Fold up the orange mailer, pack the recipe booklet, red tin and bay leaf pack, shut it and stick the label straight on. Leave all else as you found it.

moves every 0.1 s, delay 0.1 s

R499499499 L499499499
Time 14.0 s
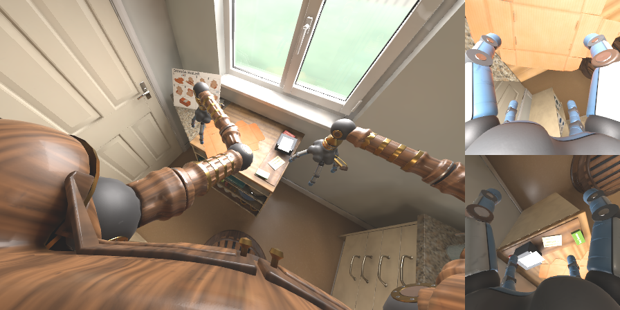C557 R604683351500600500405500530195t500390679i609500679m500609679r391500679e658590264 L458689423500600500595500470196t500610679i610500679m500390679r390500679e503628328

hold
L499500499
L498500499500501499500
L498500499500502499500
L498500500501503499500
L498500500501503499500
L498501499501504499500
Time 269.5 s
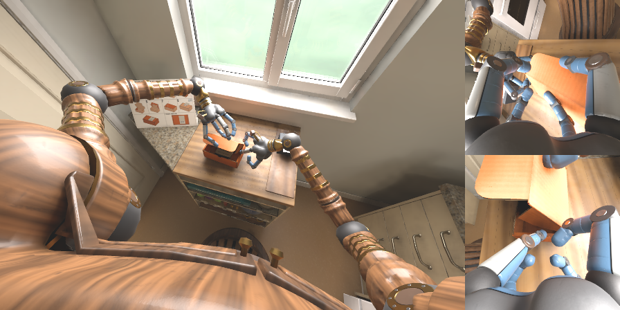C556 R512682373430566527569553549015t500500679i534500632m500535632r465500632e606657262 L488655376548565441419508442099t500564679i555500678m500445678r456486674e379578352

Rt500512492 L500497498507501498500r471513505
Rt500511493 L501497498507501498500t500499499i499500500m500501500r490516503
Rt500512492 L501498497507500497500t500493499i492500499m500508499r509512500
L501498497507500497500t500486498i483500497m500517497r523509496
L501497496506500497500t500477496i474500493m500526493r534506491
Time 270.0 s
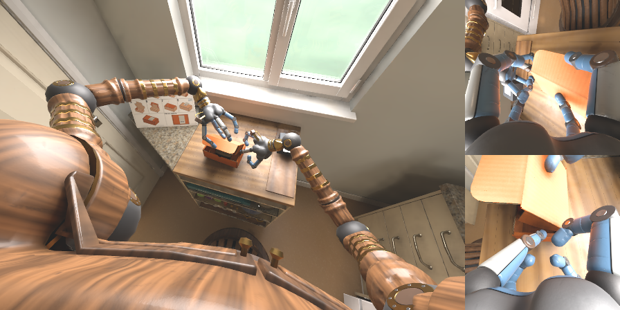C556 R512681373430566527569553549016t500499679i534500632m500535632r465500632e607657262 L489654375552570450419520445108t500570679i557500678m500443678r439494679e373576348

L503496495506500497500t500477495i477500493m500523493r530505491
L503496495507500497500t500487497i493500498m500507498r511506497
Rt500511493 L503496496507500497500t500495499i508500503m500492503r495507503e492497493
L503497496507500497500t500499500i515500505m500485505r488507506e492497493
Rt500510494 L502497496507500497500t500502500i514500504m500486504r487506505e491499492
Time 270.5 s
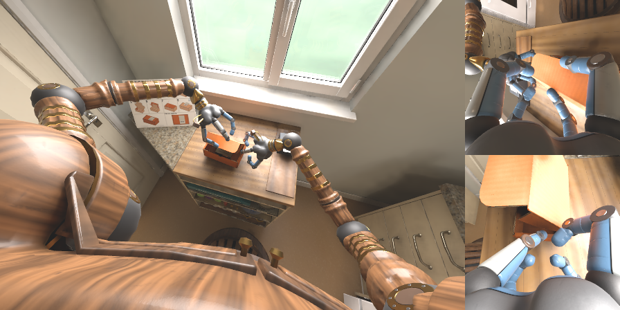C556 R513682372430566527569553549014t500501678i534500632m500535632r465500632e607657262 L489652374555573460421532448082t500560678i541500675m500459674r464495673e368575343

L502497496507500496500t500502500i511500502m500489502r488504504e492501492
L502496497507500497500t500503501i508500502m500492502r490503503e492501492
L502497498502500499500t500498501i507500501m500493501r488501502e498501498
L503498500496500502500t500499501i509500501m500491501r487500501
L503498503492500503500m500493501
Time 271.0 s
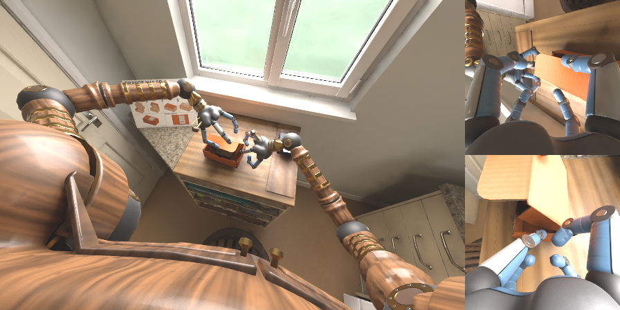C556 R513681373430566527569553549016t500499679i534500632m500535632r465500632e607657262 L490650373558574466422539451098t500562679i556500678m500444678r446500678e366574342

L503498503491500503500
L502498502492500503500
L502498501494500503500
L501499500496500502500r499501501
hold
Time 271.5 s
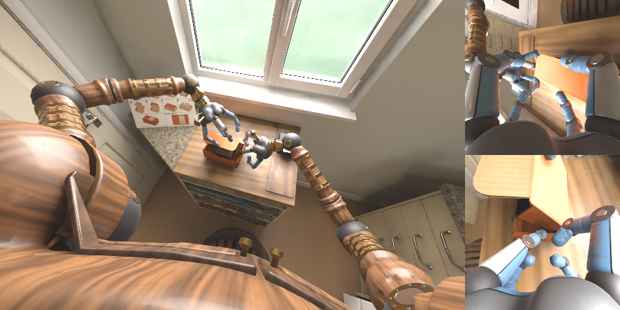C557 R513682372430566527569553549016t500499679i534500632m500535632r465500632e607657261 L491649374554572456420527447104t500561679i561500679m500438679r438499678e371574346

L501500499
hold
Lr499502500
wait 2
L502501501497500501500
L503503504494500503500r500501500
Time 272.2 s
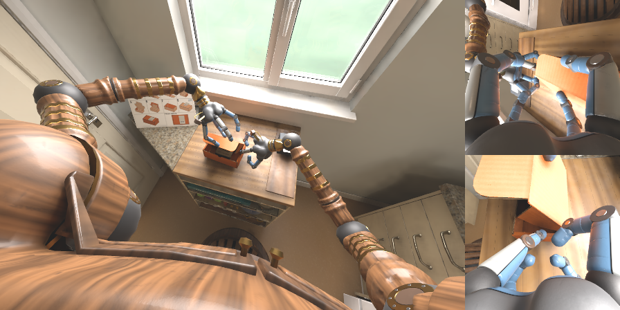C556 R513682373430566527569553549016t500499679i534500632m500535632r465500632e607657262 L491650375553571454420526446104t500561679i562500679m500438679r438500679e372574347

L504504505492500504500e519501515
L504506505491500504500e520502515
L505510507491500504500
Rt500512492 L505513508493500503500
L504512505498500501500r499501500
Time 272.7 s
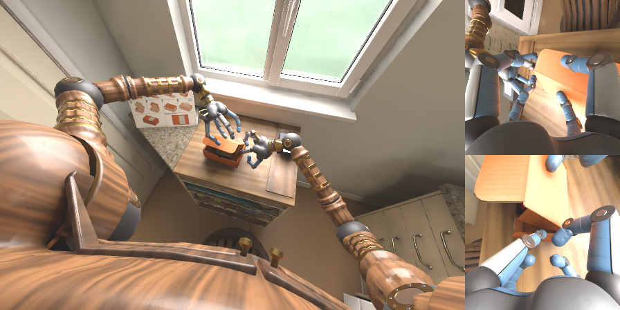C557 R512682372430566527569553549016t500499679i534500632m500535632r465500632e607657261 L492654378549567443418512443104t500561679i562500679m500438679r439500679e382577354

L502508501504500499500
Rt500513492 L500505497507500498500
L499504496508500497500
L499504496508500496500e489500492
L499504496508500496500r499499500e488500491
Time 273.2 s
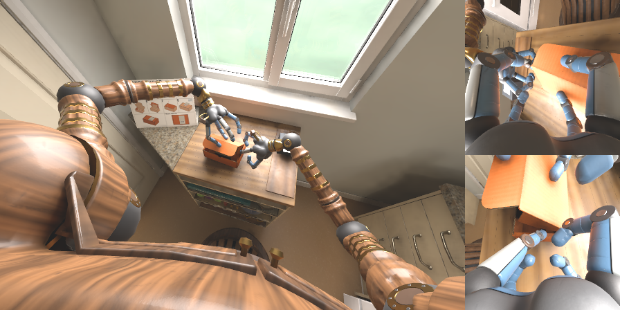C557 R512682373430566527569553549015t500499679i534500632m500535632r465500632e607657262 L493658378552570451419521445104t500562679i562500679m500438679r438501679e378579351

L500504497509500497500r500499500
L500504497509500497500
L500505498508500497500
L500506499507499497500
Rt500513492 L501506499507500497500
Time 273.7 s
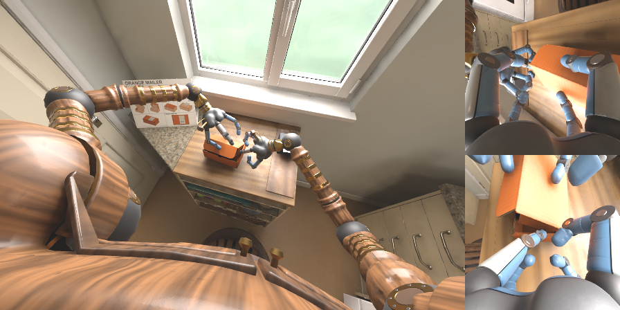C556 R513682373430566527569553549016t500499679i534500632m500535632r465500632e607657262 L492661377556573461421534449105t500563679i562500679m500438679r438500679e372580346

L501507500507500497500
L502507500506500497500
L502506501505500497500
L501503501504500498500t500497499
L501501500
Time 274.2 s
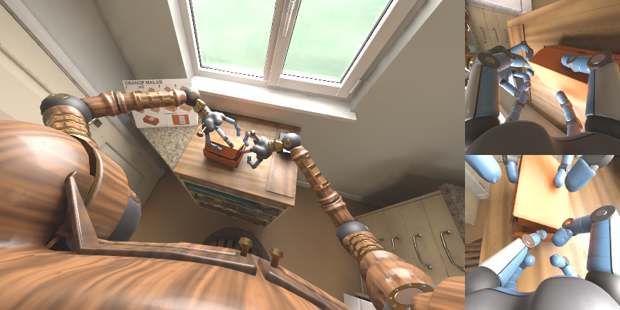C556 R513682373430566527569553549015t500500679i534500632m500535632r465500632e607657262 L492664378559574468423541452106t500564679i562500679m500438679r438500679e369583343

hold
Lt500497500
Lt500497500
hold
L502501500t500497500
L502504500502501499500t500497500e501501501
L502507499504501498500
L501507498505501498500t500496500
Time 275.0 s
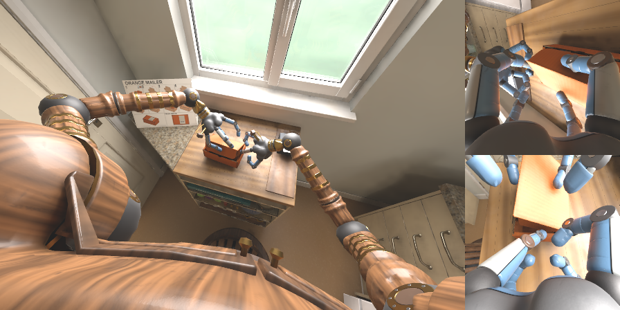C556 R513681373430566527569553549015t500500679i534500632m500535632r465500632e607657262 L492665377560574470423543454105t500563679i562500679m500438679r438500679e368583342

L500505498506501498500
Rt500512493 L501504497505500498500
L501503497505500497500
Rt500511493 L501502498
Rt500510494
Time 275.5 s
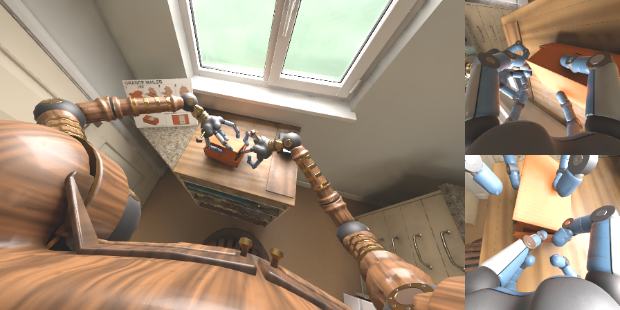C556 R513681373430566527569553549014t500501678i534500632m500535632r465500632e607657262 L492667377562575475424549458103t500561679i562500679m500438679r438500679e365584339

hold
Rt500509494
Rt500509494
Lt500499500
hold
R501510499t500509495 L503500501499501500500
R501512499 L504499501497502501500
L504499501497502501500t500499500
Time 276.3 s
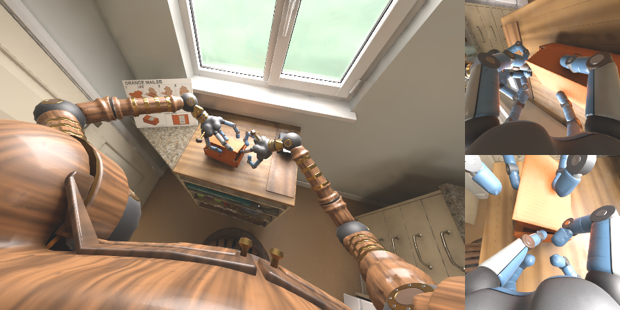C556 R513681373430566527569553549015t500500679i534500632m500535632r465500632e607657262 L492667377561575473423547457104t500561679i562500679m500438679r438500679e367584341

L504498502497502501500
Rt500510494 L504498503496502501500t500498500
L504498503496501501500
L504497503496501501500
L503497502497500501500
